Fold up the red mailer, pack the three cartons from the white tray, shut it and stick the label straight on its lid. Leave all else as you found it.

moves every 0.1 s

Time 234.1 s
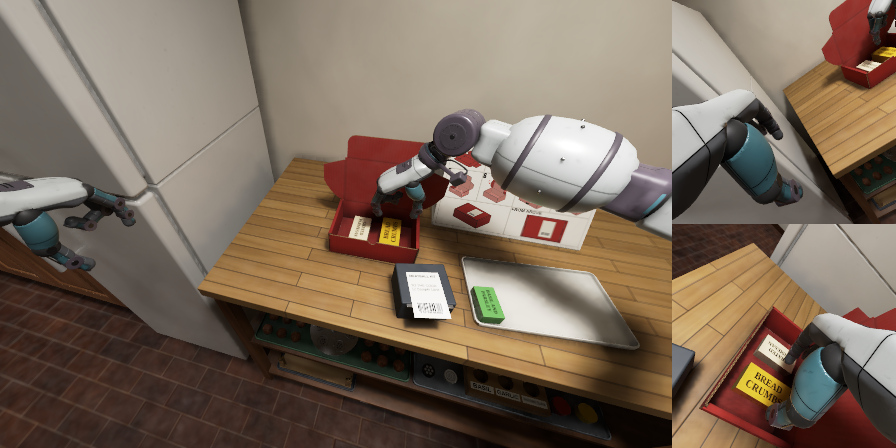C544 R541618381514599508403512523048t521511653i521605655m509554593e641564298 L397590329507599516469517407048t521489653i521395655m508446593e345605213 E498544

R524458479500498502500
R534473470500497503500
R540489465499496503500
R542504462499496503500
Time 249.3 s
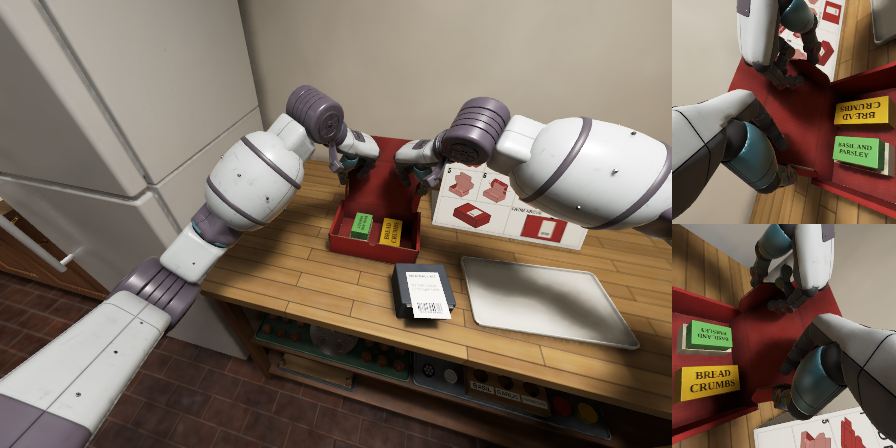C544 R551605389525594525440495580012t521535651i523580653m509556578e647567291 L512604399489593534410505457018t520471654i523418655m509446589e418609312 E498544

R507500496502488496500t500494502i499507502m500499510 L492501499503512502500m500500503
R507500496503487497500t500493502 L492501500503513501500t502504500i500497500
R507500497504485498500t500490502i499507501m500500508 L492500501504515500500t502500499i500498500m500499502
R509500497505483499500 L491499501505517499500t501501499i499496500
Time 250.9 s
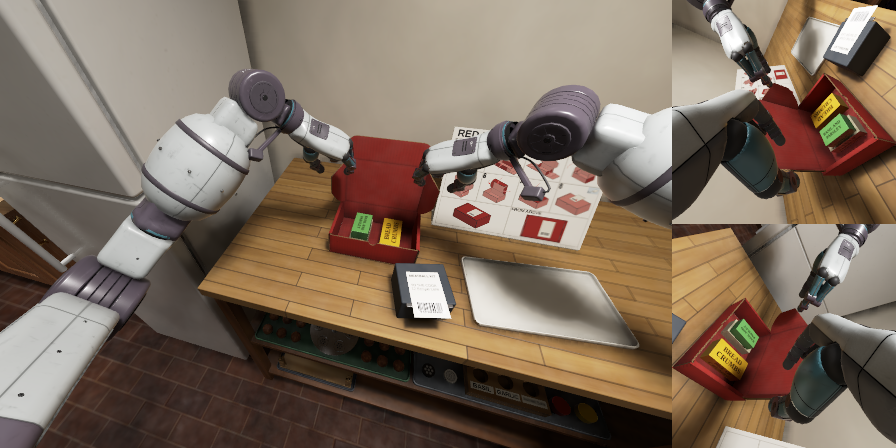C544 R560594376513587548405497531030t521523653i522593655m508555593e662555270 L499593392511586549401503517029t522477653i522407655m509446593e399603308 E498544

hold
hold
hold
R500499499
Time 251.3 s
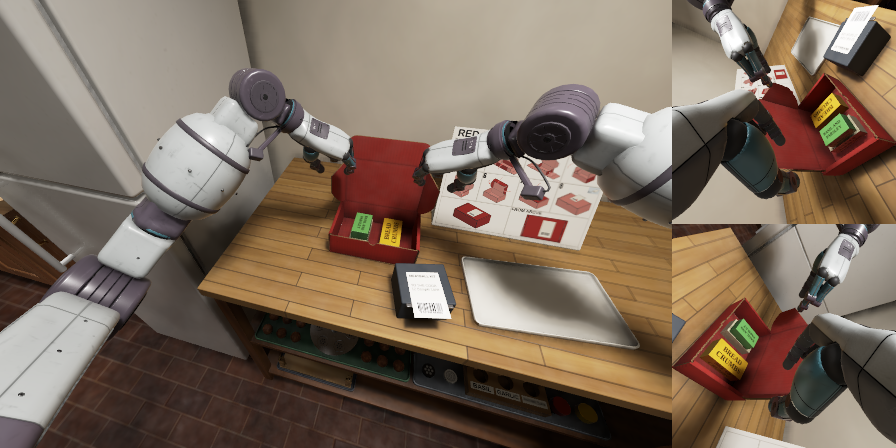C544 R560594376513587548405497531030t521523653i522593655m508555593e661555270 L499593392511587549401503517029t522477653i522407655m509446593e399603309 E498544

R500499499
L501500500
hold
L500499500
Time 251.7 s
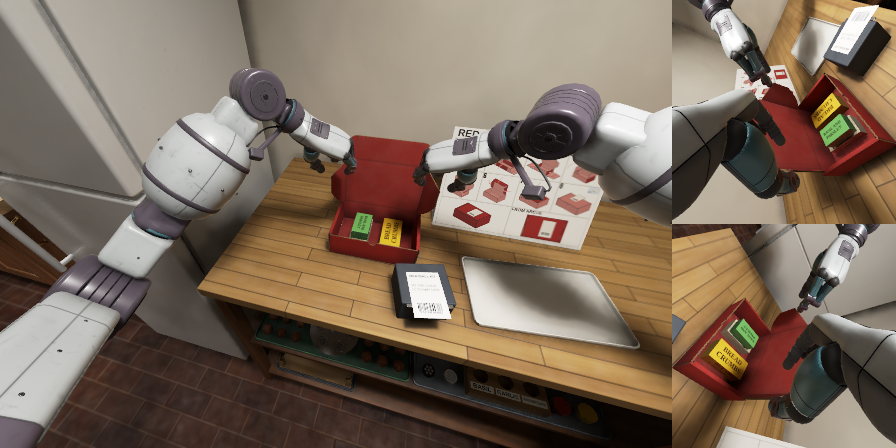C544 R560593376513587548405497531030t521523653i522593655m508555593e662555269 L500593391511587549401503517029t522477653i522407655m509446593e399603308 E498544

hold
R500501500499501501500t500502500i500499500 L500499500499499500500t500497500i500502500
R504503498497506505500i500498500 L505494500497494498500t500494500i501506500
R508506495494511509500t500506499i500494499m500500498 L510488499494488495500t500493499i500506499m500500499
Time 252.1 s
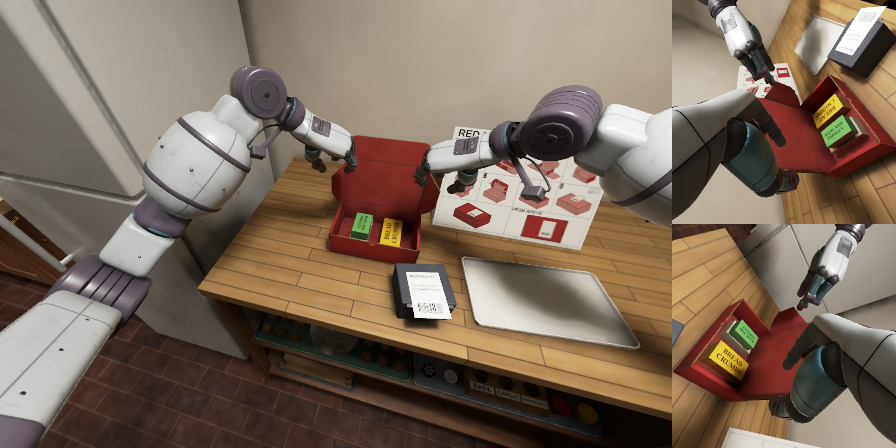C544 R561594375512588545407494536028t521525653i522591655m508555593e662555269 L501591391510588547401505511023t522473653i523411655m509446593e400602309 E498544

R511508493492514511500t500500501i499500500m500500501 L513485499492484494500t500499500i500501500m499500500
R512508493492514512500t500504500i500496500m500500499 L513485498492484494500t500499500i500502500
R512508494492515512500t500499500i500501500m500500501 L513485499492484493500t500492499i501508499m500500498
R511508494492515511500i500501500 L512485499492484493500t500499500i500501500m500500501
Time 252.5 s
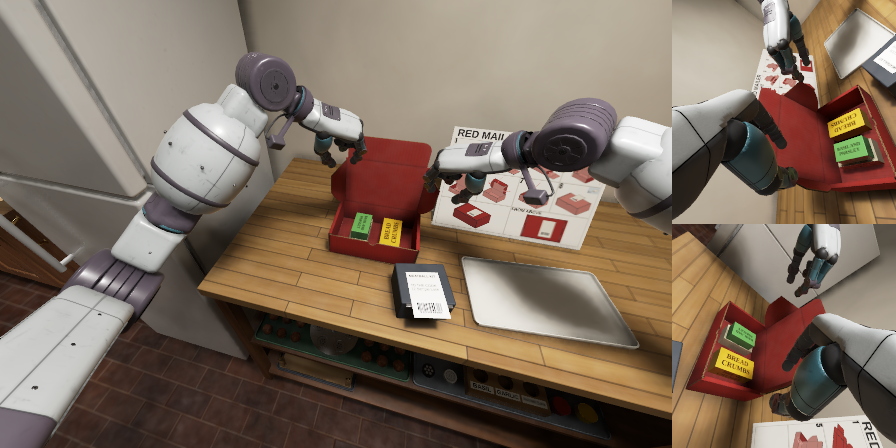C544 R565598372505594533418485555024t521527653i522589654m509554592e664556263 L506585391508592538402514488015t522467653i523417654m508446591e404602311 E498544

R511508494492515511500 L511485499492484494500m500500501
R511507494492514512500 L512484499492484494500
R512509493492514512500 L512485499492484494500t500502500
R512509493492515512500 L512485499492484494500
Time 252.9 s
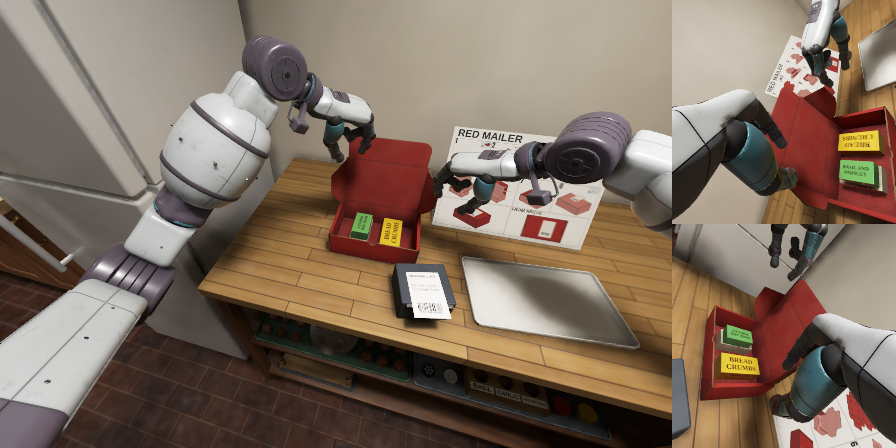C544 R569601369495598522434481572026t521526653i522591654m509554593e667555257 L510579390509595529409519464020t521470653i523414655m508446593e410601314 E498544

R511509493492515511500 L512485499492484494500
R511509494492515511500 L511485500493484494500
R510509494493515512500 L512486500493483494500
R511510495493515512500 L512487501493483494500
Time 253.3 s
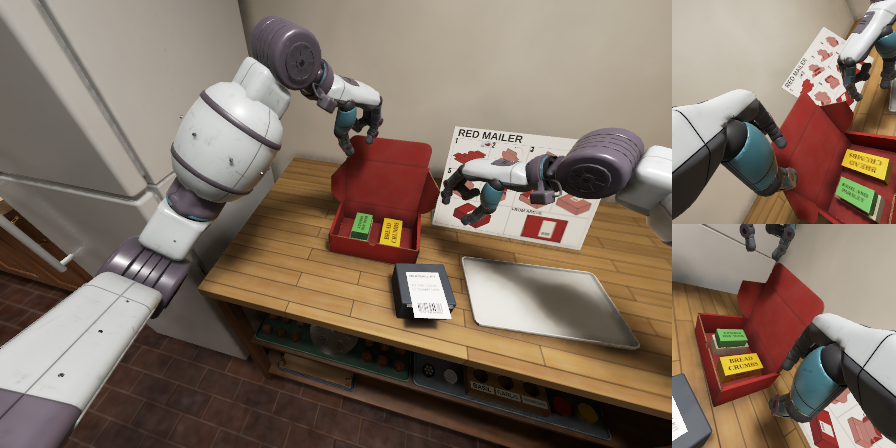C544 R572605366483598513454480587026t521526653i522591654m509554593e669554251 L515573390511597521421521442020t521471653i523414655m508446593e416600317 E498544

R510510495493515511500 L512488504494483494500
R508512497492515511500 L512490507496482495500
R505513499493515511500 L511493510498482496500
R503515502493515511500 L511494512499482497500e510490508
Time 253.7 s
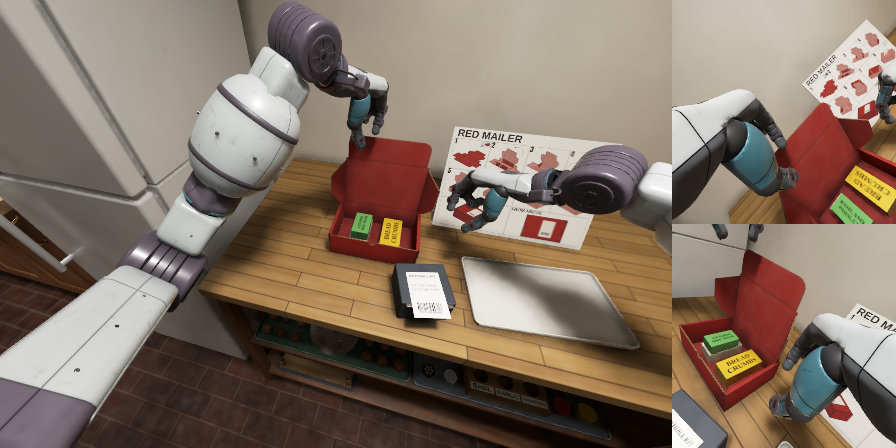C544 R575609365470595508476484596026t521526653i522591654m509554593e670554247 L520570392513597518439522424020t521471653i523414655m508446593e423599319 E498544

R500517505494516510500 L511496515500481498500e504483510
R497519508494517510500 L511497517501481499500e506482510
R494522510494517509500 L511500518502481499500e507483509
R492523512495517509500 L511501519503481500500e506481509
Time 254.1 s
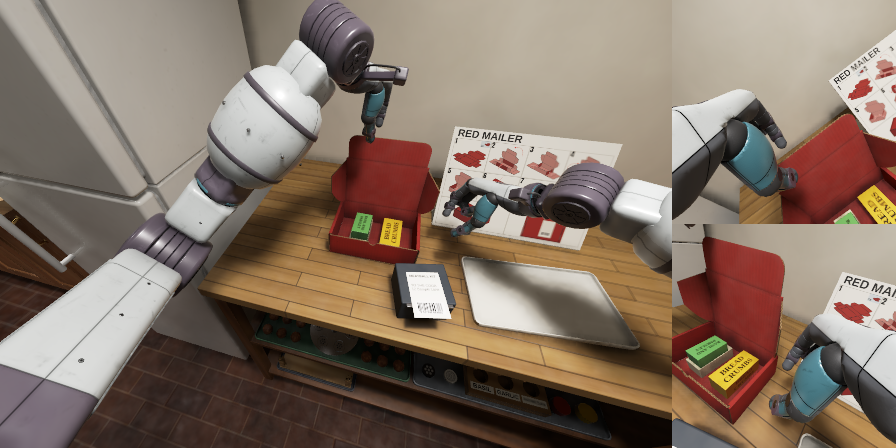C544 R573617368459591508500492600026t521526653i522591654m509554593e669557249 L524569399510597522462524411020t521471653i523414655m508446593e426593323 E498544

R489523513495517508500 L509506517503483500500t500496500i500503500m500500499e507487507
R485522513496516508500e492516519 L507510514502487500500t500499500i500501500m501500500
R480518511497511505500 L504510508501492500500m500500501
R476512510499505502500 Lm500500501
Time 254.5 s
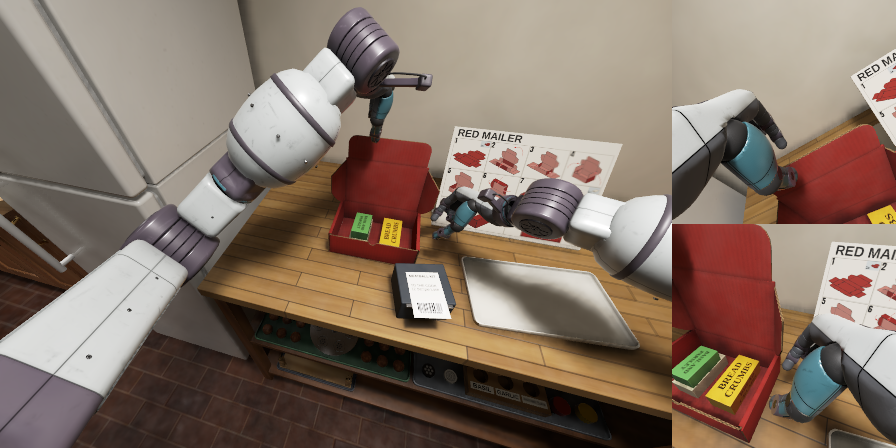C544 R566625373452587511519498598026t521526653i522591654m509554593e666563256 L526572404506597525477525406018t522469653i523415655m509446593e429589325 E498544

R475510507
R478510505
R487507503
R495503501
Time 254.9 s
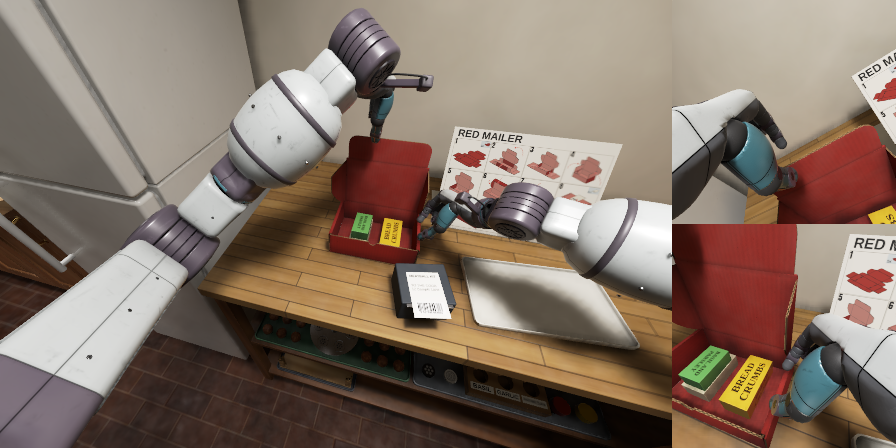C544 R559628375453587511520498598026t521526653i522591654m509554593e662569262 L526572404506597525477526406019t522470653i523415655m509446593e429589325 E498544

hold
hold
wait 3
R499501501 L500501501
hold
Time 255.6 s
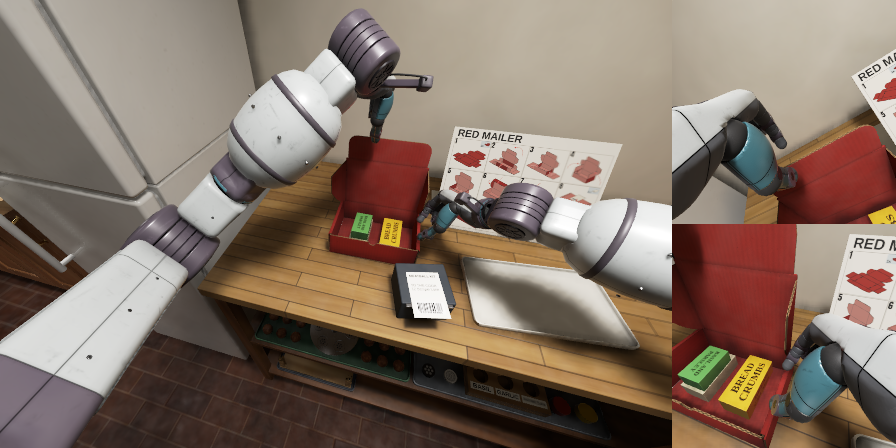C544 R559628375453587511519498598027t521525653i522591654m509554593e662569263 L526572404506597525477526406019t522470653i523415655m509446593e429590325 E498544

Ri500499500
Ri500499501
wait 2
Rt500500501
R500503500
R500505500i500500499
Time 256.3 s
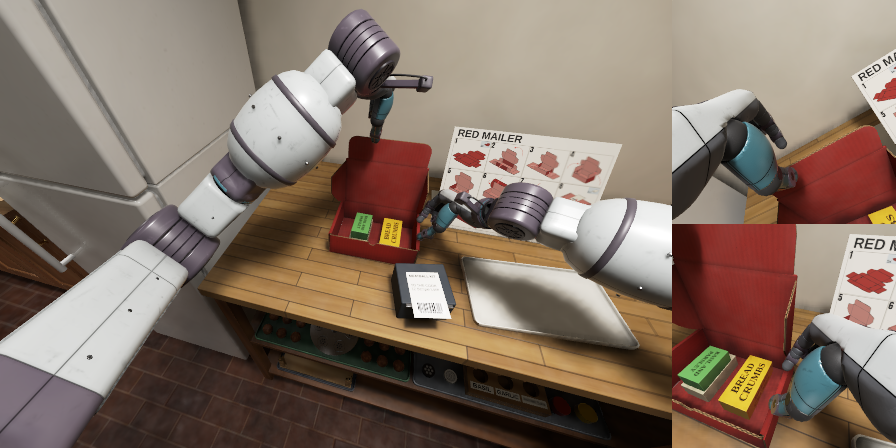C544 R559628375453587511519498598026t522526654i522590655m509554593e662569263 L526572405506597525477526406019t522470653i523415655m509446593e429590325 E498544

R500508500
R499511501
R498513501499500497500
R496515501498501492500t497499500i499500500
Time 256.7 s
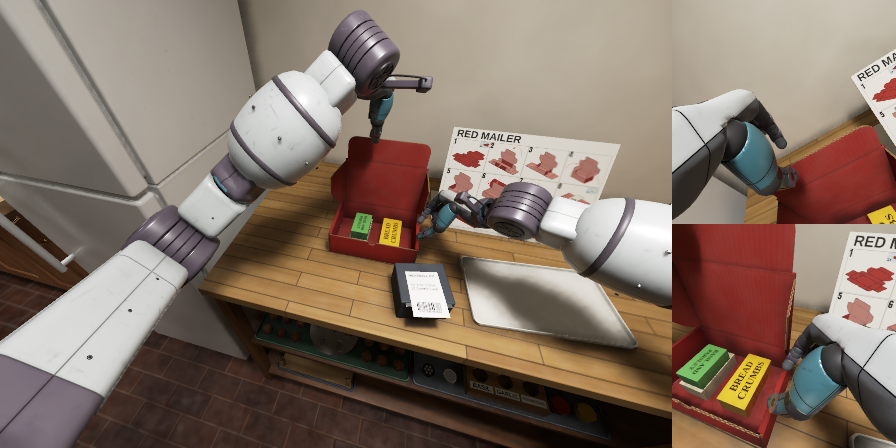C544 R560629376454588510519499598026t525526654i522590654m509554593e662569264 L526572405506597525477526406019t522470653i523415655m509446593e429590326 E498544

R493515502498501488500
R492516502498500485500t494499499
R493517502498500488500
R495518502499500493500t493499500 L500501504
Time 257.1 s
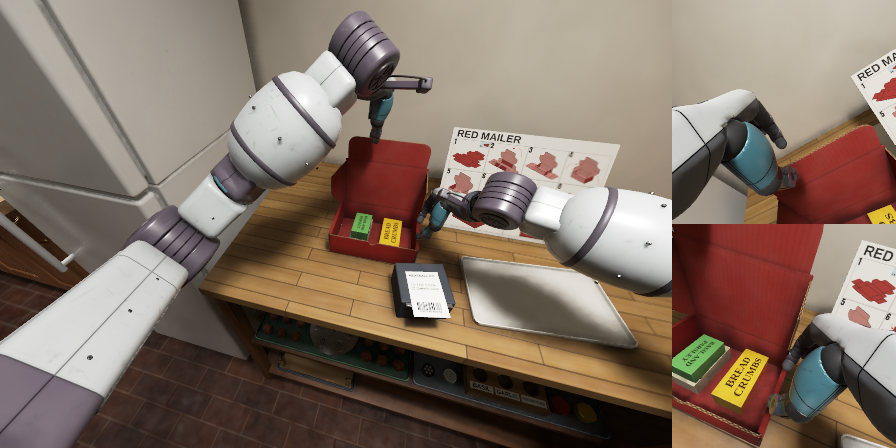C544 R559629376467594508519499598026t525525653i522590654m509554593e659571270 L526572405506597525477526406019t522470653i523415655m509446593e429590326 E498544

R496519501t495499500
Rt496503500i500497500m500500499
Rt498507499i501493499m500499496
hold
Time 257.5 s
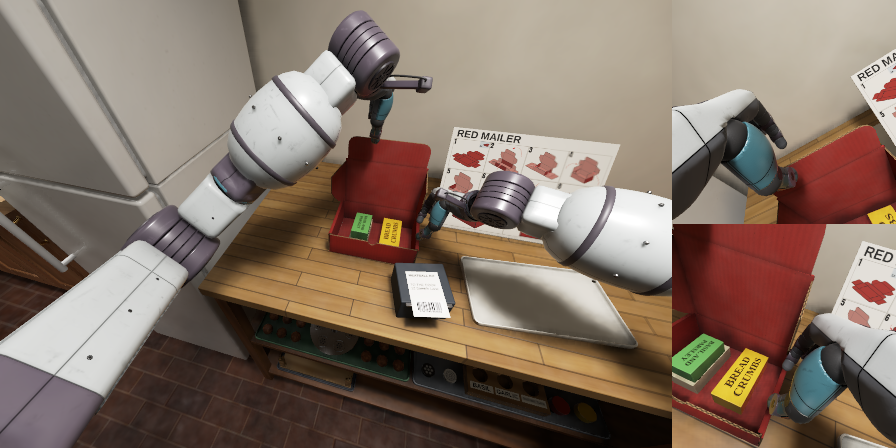C544 R559629376469595507520499598026t524525652i522590654m509554591e658571271 L526572405506597525477526406019t522470653i523415655m509446593e429590326 E498544

Rm500500496
Rm500500496 L500503503t500499500i500501500
L499511503t500495500i500505500
Ri501493499m500500496 L499520503
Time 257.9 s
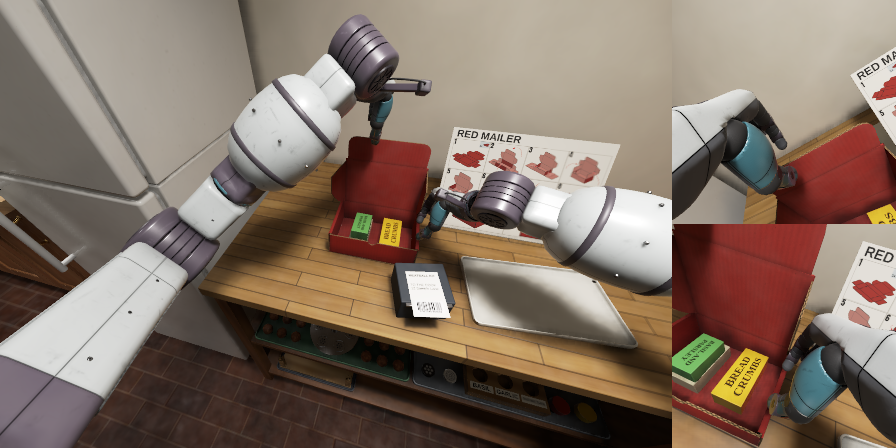C544 R559629376469595507519499598026t525526652i522590654m509554586e658571271 L526574405506597525477526406014t522467653i523417655m509446593e429591326 E498544

L498526504t500496500i501505500
Rm500500496 L499524504499501499500t500496500
Rt498507500m500500496 L499517503t500496499i501505499m500500499
L500507503t500501500i500501500
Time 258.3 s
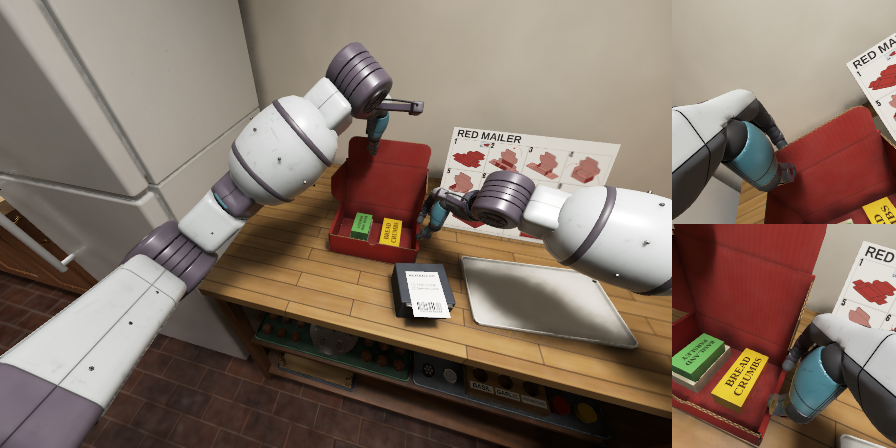C544 R559629376469595507519499598025t524526652i522588654m509554580e659571271 L526581405507597525476526406007t522462653i524423654m509446593e427596323 E498544

Rt498508500m500501498 Lt499500500i500501500
R497519502 Lt500494499i500506499m500500498
Rt498506500m500502499 Lt500500501i499500500m500500501
Rt497504500i500498500m500501500 Lt500498501i500502501m500500501
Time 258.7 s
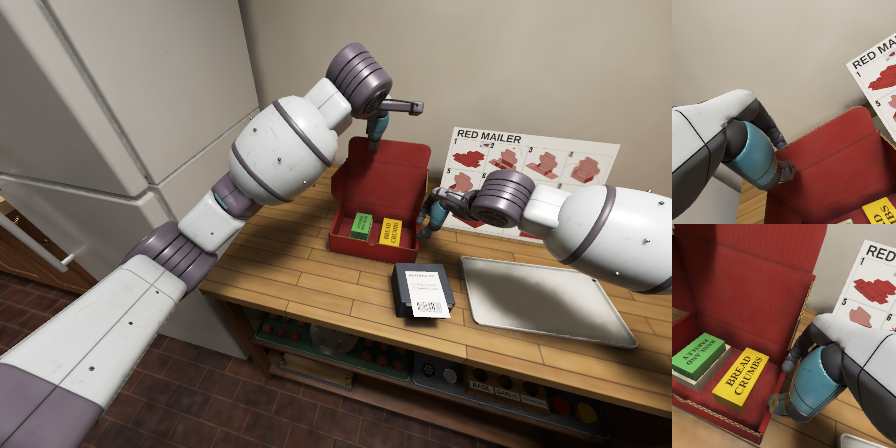C544 R559629376468595506519500598024t524527653i522587654m509556579e658571271 L526581405507597525476526406005t521461653i524424654m509446592e427596323 E498544

Rt497503500i500499501m500500502 Lt500498501i500502501
Rt498502500i500500501m500499503 Lt500495500i501504500
Ri500502501m500499504 Lt500494500i501506500
Rt497501500m500499505 Lt500494500i501505500
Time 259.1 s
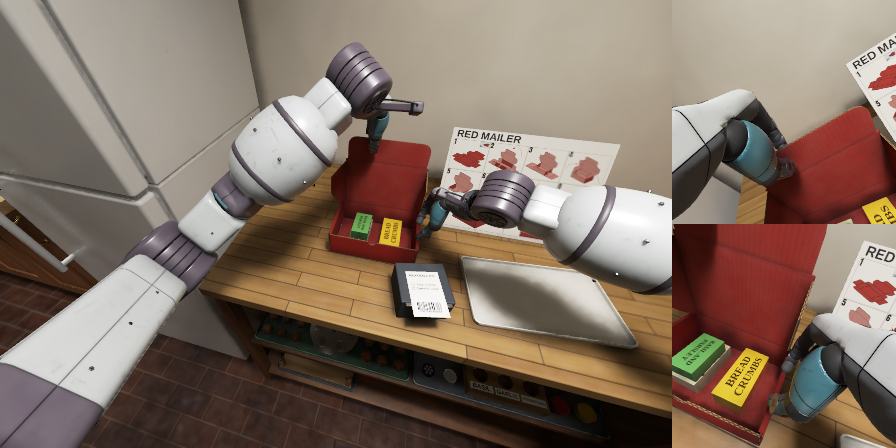C544 R559629376469595507519499598024t524526653i522586654m509555583e659571271 L526581405507597525476526406000t522455654i524429655m509446593e427596323 E498544

Rm500500505 Lt500495500i501505500
Ri499503500m500500504 L500503503501500500500t500494500i501505500
Rm500500504 L499504501507500499500t500494498i500506498
Rt497500501 L498505498514500497500t501486494i502516493m500500497
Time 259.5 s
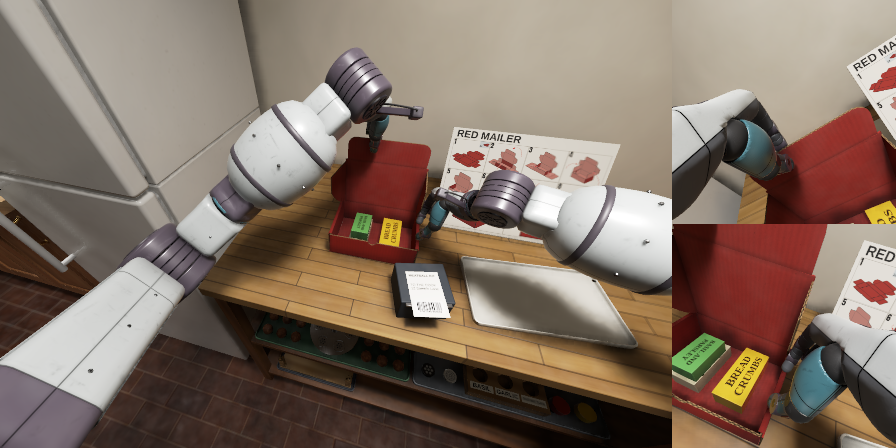C544 R559629376468595507519500598024t524526653i522586654m509554588e658571271 L526581404508595530477531408000t522452654i525432655m509446593e426597322 E498544

Rm500500502 L498506496517500495500t503477490i504524489m500501496e479523483
Rt497501501 L498505496518500495500t503476490i505525489m500500496
L498505496519500495500m500500496
Rt497500500 L498505495519500496500m500500496
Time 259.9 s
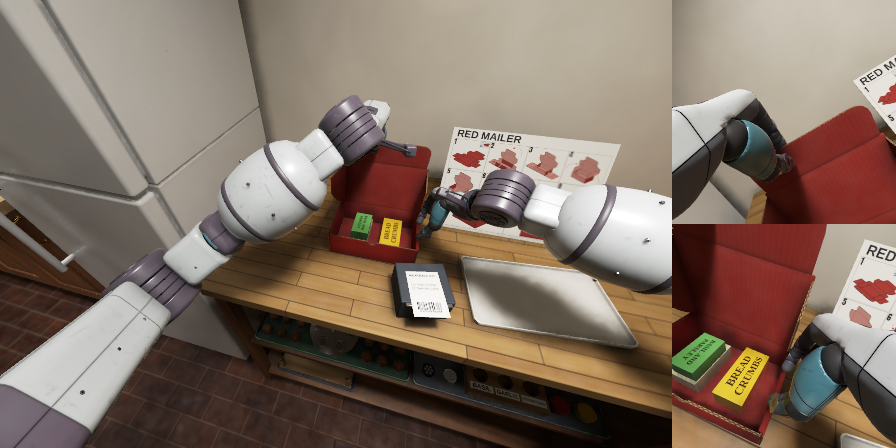C544 R559629376468595506519500598023t524527653i522587654m509554589e658571271 L525582402514584553480555419000t521450653i525433655m509446587e419606315 E498544

L498506495519500495500m500500496
Rm500500501 L498507495519500495500m500500496
Ri499503501 L498508494519501495500e486527474
L497509494519501496500m500500496e488527473
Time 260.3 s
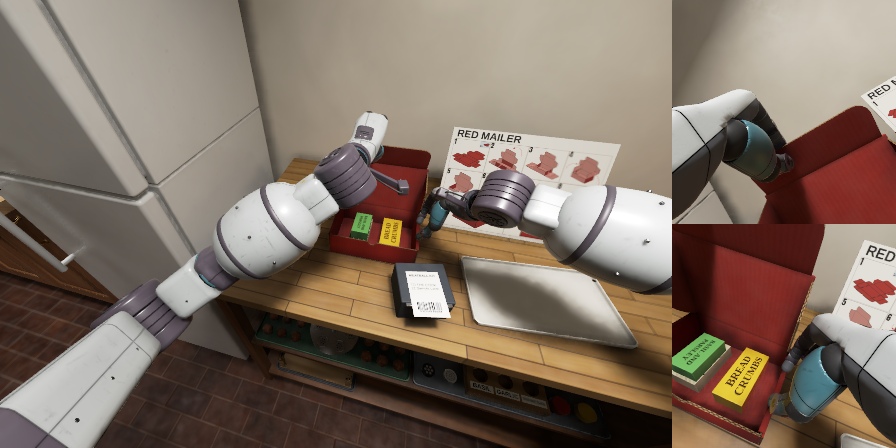C544 R559628376468595507519500598023t524526653i522587654m509554590e659571271 L524583399518567572484574435000t521451653i525433655m509446583e414617306 E498544

Ri500502501 L497511494519500496500e491529470
Rm500500499 L497513493519500495500e495532466
L497517491520500495500m500498498e497535462
L497522490519500496500e500537458
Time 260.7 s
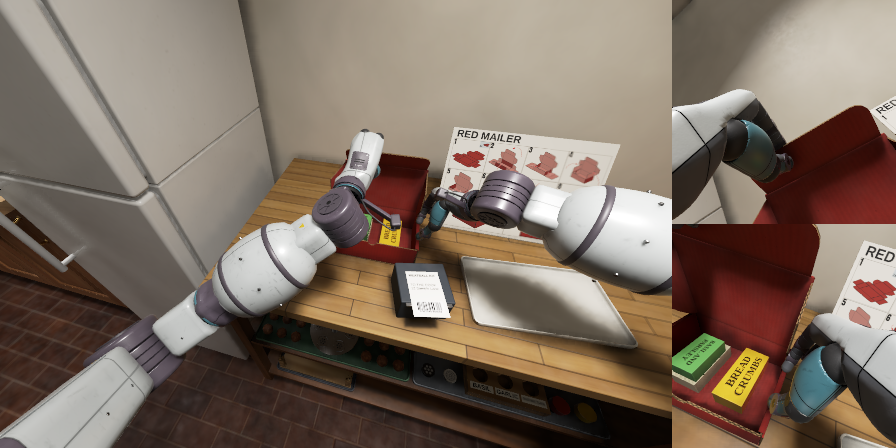C544 R559629376469595507519499598023t524526653i522586654m509554589e659571271 L523585395522545586490589456000t521450652i525432655m509445579e411628294 E498544

Ri499503501 L498530491516500497500e502534459
Rm500500501 L499536495511501498500
L500541502508501498500
R497520503500500499500 L501538507506500498500
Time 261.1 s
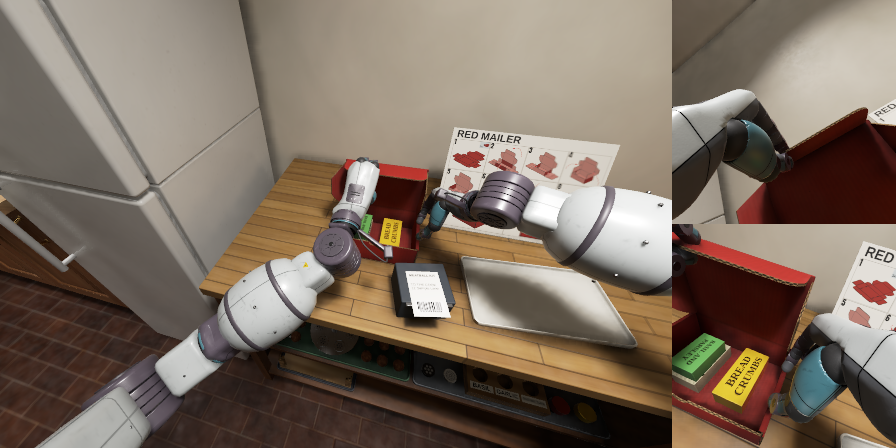C544 R559629376469595507519499598023t524527652i522587654m509554590e659571272 L522595392524530592493595471000t522450653i525432655m509444579e412640280 E498544

Rm500500501 L502522509498499500500
L502504508489499503500
L501493508483500505500
Rt498499501 L501490507482500505500e489473534
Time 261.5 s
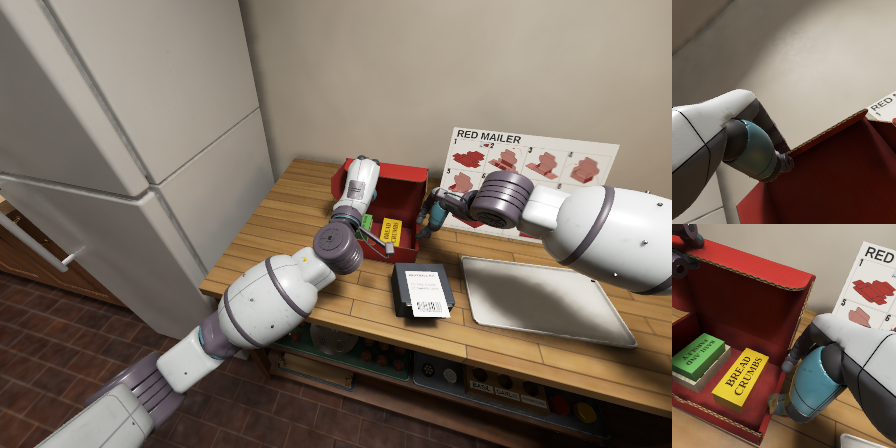C544 R559629376469595507519499598023t524526652i522586654m509554591e658571272 L522594393523540589491592461000t522451653i525432655m509444579e413639281 E498544

L501489507481500505500
R498520502m500500501 L501489506482500505500
L501493505488500504500
L501499504494500502500
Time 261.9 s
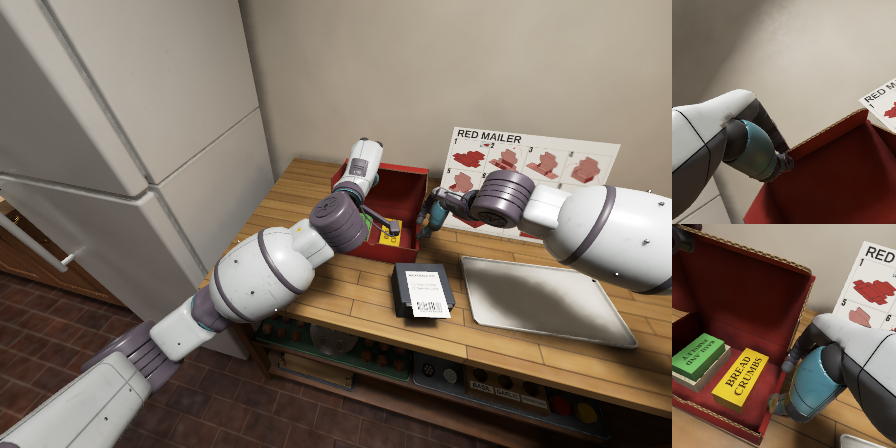C544 R559628376469595507519499598023t524526653i522586654m509554591e659571271 L523590393520556580486583445000t522451653i525433655m509444579e411630292 E498544

Ri499504500
hold
hold
L501502505t501488496i502513496
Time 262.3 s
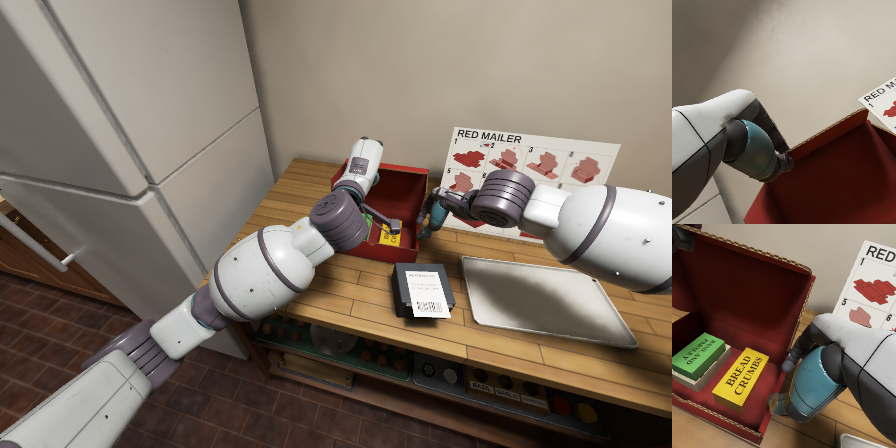C544 R559628376469595506519500598023t524527653i522587654m509554592e659571271 L523590393520557580486582445000t522451653i525433655m509444579e411629293 E498544

L500499503498500500500t501500500i500501500
L497486492492500502500t500501500i500499500
L493474481486501503500t500499500i500501500e494475523
L490471483483505503500t500498499i500501499
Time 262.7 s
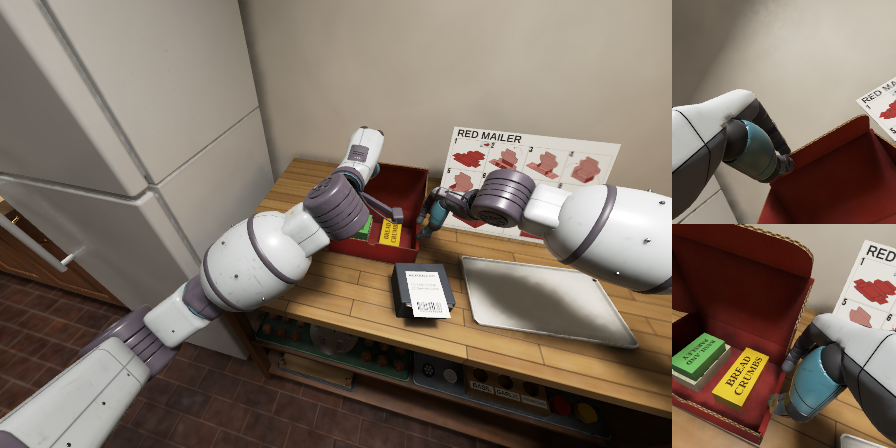C544 R559628376468595506519500598023t524526653i522587654m509554592e658571271 L521584388520564574484577438000t522453653i524431656m509444579e410625297 E498544

L488483494483508502500t500499499i500501499
L487493507484512501500t500504500i500496500m500501505
L487497513485513500500t500508500i499492500
L487499517486514499500t500511501i499489500m500501509
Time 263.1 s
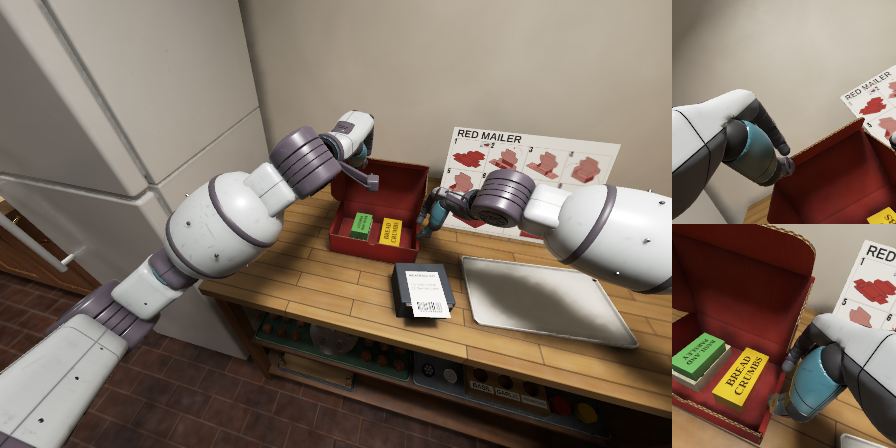C544 R559628376469595506519500598023t524527653i522587654m509554592e659571271 L517580387528580554471560426000t522457653i524427655m509445583e401613303 E498544

L487501518486514498500t500512501i499489500m500499505
L487501519487515498500t500512500i499489500m500498505
L487501519487515498500t500512500i498489500m500500503
L487502519487515498500t500511500i498489500m500500502
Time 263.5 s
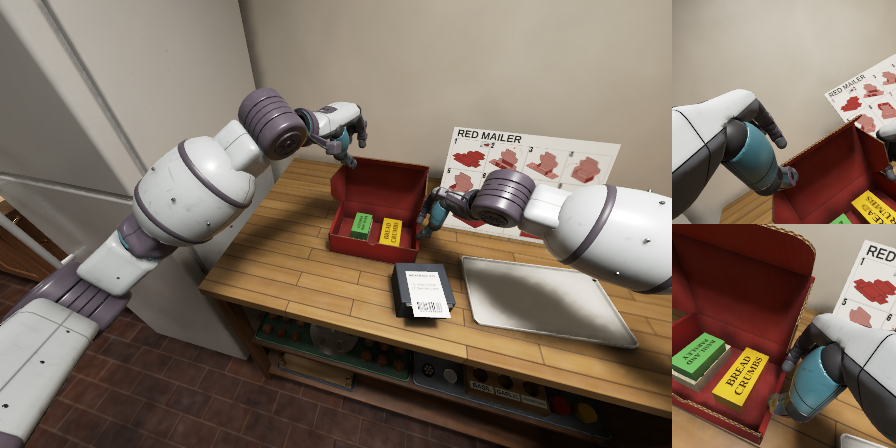C544 R559628376469595506519500598023t524527653i522587654m509554592e659571271 L512579391538587532457548423023t522472653i522412655m509444590e392603306 E498544

L487502519486514497500t500510500i499490500m500501502
L487503520486514498500t500506500i499494500
L488502520487514498500m500501502
L488503520487514498500m500501502
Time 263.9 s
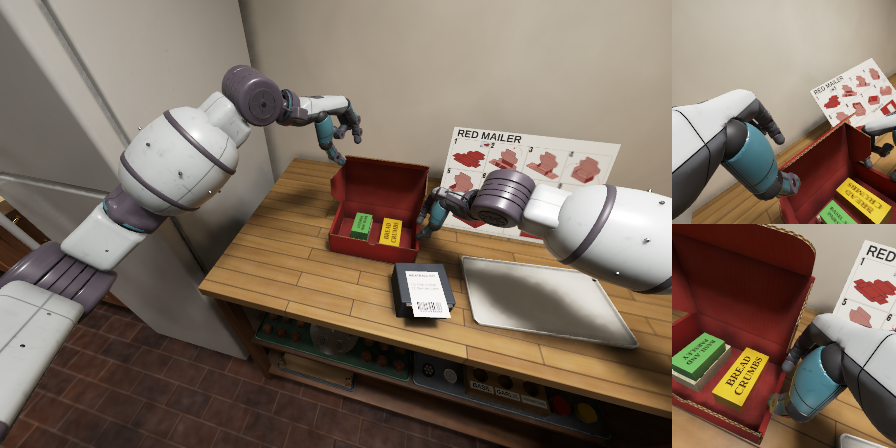C544 R559628376469595506519500598023t524527653i522587654m509554592e659571271 L508580396544589509443535426033t521479653i521405655m509445592e389594309 E498544

L489503520487514498500
L489503519486514498500
L490503519487514498500e516485516
L489504519487514499500
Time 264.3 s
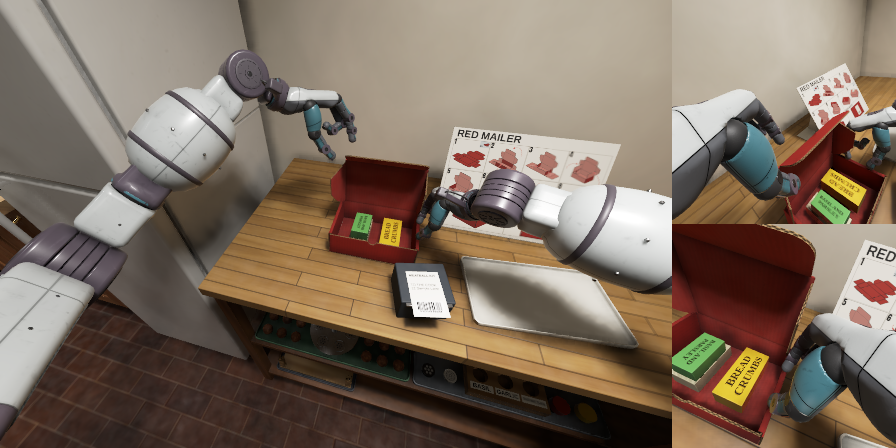C544 R559629376469595506519500598023t524527653i522587654m509554592e658571271 L503580401545588484429524434034t521479653i521405655m509446593e393589314 E498544

L490504519487514499500
L490505518487514499500
L492505517488513499500
L495503512492509500500
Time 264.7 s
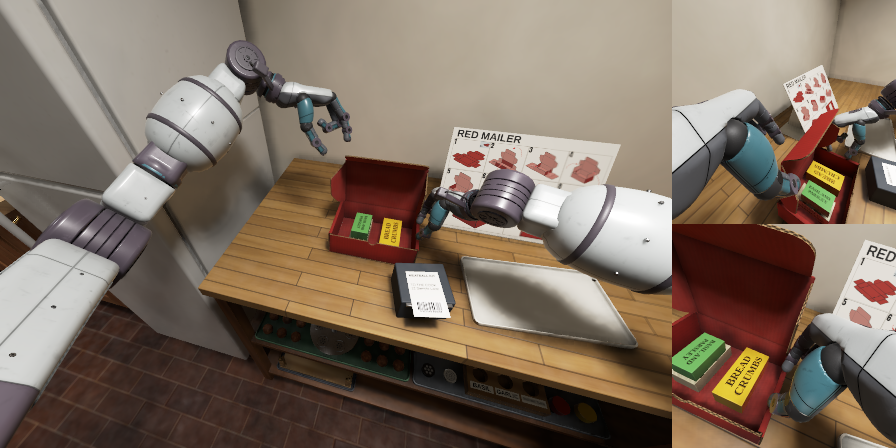C544 R559629376469595506519500598023t524527653i522587654m509554592e658571271 L500580405542582461418516445034t521479653i521405655m509446593e404583322 E498544

hold
hold
hold
hold
